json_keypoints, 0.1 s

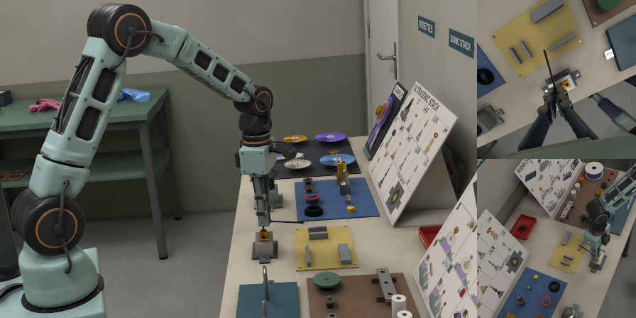R 482 183 77, 0 1 -100, -54 -84 -1, 3. Base. Camera 131 -1048 646, 23 92 -31, 96 -27 -10
{"arm": {"points": [481.4, 181.7, 197.2, 488.0, 192.3, 77.3, 475.6, 172.9, 77.1]}, "base": [0.0, 0.0, 0.000]}

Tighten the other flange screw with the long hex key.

{"arm": {"points": [480.3, 182.0, 196.2, 488.6, 186.6, 76.2, 471.1, 176.8, 76.3]}}
